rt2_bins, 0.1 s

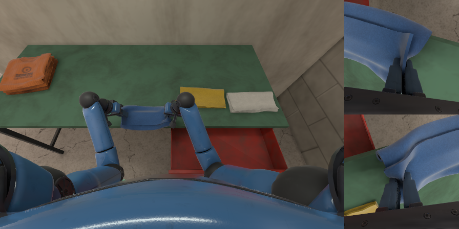R 480 23 911, 22 35 -91, -3 93 36, 13. L 482 265 909, 21 -35 -91, 4 94 -35, 9. Base. Head 0 60. Camera 97 0 1586, 50 0 -87, 0 -100 0

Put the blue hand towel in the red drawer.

0 121 117 128 128 127 128 238 120 116 128 129 127 129 242 128 128 128 128 128
